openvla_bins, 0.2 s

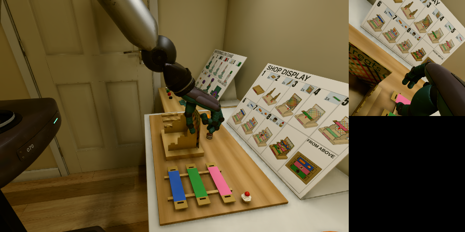R 78 36 499, 1 90 43, 98 -9 16, 37, tips 15 21 124, 24 73 125, 6 73 125, -10 40 66, -22 39 59. Base. Camera 392, 0 -90 -45

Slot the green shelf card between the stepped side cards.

121 162 116 128 128 128 99 128 128 128 128 128 128 128 128 128 128 128 128 128 128 128 128 128 128
